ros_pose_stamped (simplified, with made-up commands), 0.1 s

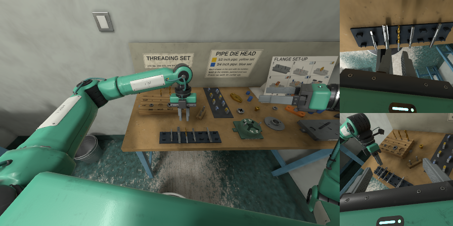R 493 -270 1170, 49 77 -41, 77 -60 -22, 110. L 494 -2 992, -25 -14 -96, -2 -99 15, 22. Base. Head 9 47. Camera 133 11 1411, 67 11 -73, 16 -99 0
right_pose: {position: {x: 0.4925, y: -0.2698, z: 1.1700}, orientation: {x: -0.781, y: -0.312, z: -0.439, w: 0.318}}
right_gripper: {position: 0.1100}
left_pose: {position: {x: 0.4941, y: -0.0016, z: 0.9917}, orientation: {x: 0.989, y: -0.018, z: -0.127, w: 0.074}}
left_gripper: {position: 0.0221}
base: {forward: 0.0000, left: 0.0000, turn_left: 0.000}
head: {pan: 0.157, tilt: 0.822}

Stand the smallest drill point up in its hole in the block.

right_pose: {position: {x: 0.4927, y: -0.2697, z: 1.1699}, orientation: {x: -0.780, y: -0.312, z: -0.439, w: 0.317}}
left_pose: {position: {x: 0.4734, y: -0.0203, z: 0.9550}, orientation: {x: 0.973, y: 0.051, z: -0.220, w: 0.042}}
base: {forward: 0.0002, left: 0.0000, turn_left: 0.000}
